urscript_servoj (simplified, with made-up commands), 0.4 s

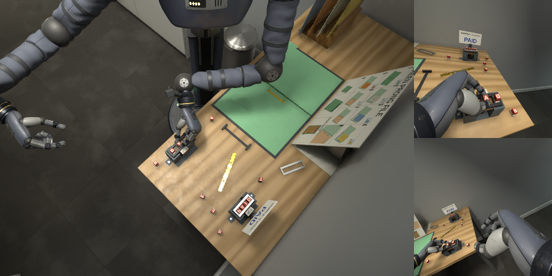R joints 7 53 20 77 107 -87 -5, 468 -443 288, -12 81 -57, 99 14 0, 22, tips 15 21 124, 15 73 125, 6 44 74, -10 41 66, -21 39 60. L joints 24 3 -86 90 -36 -88 151, 430 -111 80, 58 -49 -65, -67 -74 -4, 3, tips 15 -32 124, 16 -56 126, 6 -45 63, -10 -42 56, -22 -42 51. Torso joints 836. Base. Camera 755 -15 981, -36 1 -93, 3 100 -1
right: servoj([0.1300, 0.9193, 0.3464, 1.3457, 1.8616, -1.5111, -0.0826])
right: rq_move(198)
right: set_thumb([0.015, 0.021, 0.124])
right: set_index([0.015, 0.073, 0.125])
right: set_middle([0.006, 0.044, 0.074])
right: set_ring([-0.010, 0.041, 0.066])
right: set_little([-0.021, 0.039, 0.060])
left: servoj([0.4200, 0.0533, -1.5029, 1.5748, -0.6289, -1.5411, 2.6409])
left: rq_move(246)
left: set_thumb([0.015, -0.032, 0.124])
left: set_index([0.016, -0.056, 0.126])
left: set_middle([0.006, -0.045, 0.063])
left: set_ring([-0.010, -0.042, 0.056])
left: set_little([-0.022, -0.042, 0.051])
set_torso([0.836])
set_base([0.000, 0.000, 0.0000])

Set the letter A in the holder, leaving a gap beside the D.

left: servoj([0.4220, 0.0484, -1.4592, 1.5933, -0.5468, -1.5419, 2.5828])
left: rq_move(255)
left: set_thumb([0.017, -0.046, 0.120])
left: set_index([0.019, -0.042, 0.121])
left: set_ring([-0.011, -0.042, 0.057])
left: set_little([-0.021, -0.042, 0.051])
set_base([0.000, 0.000, -0.0005])
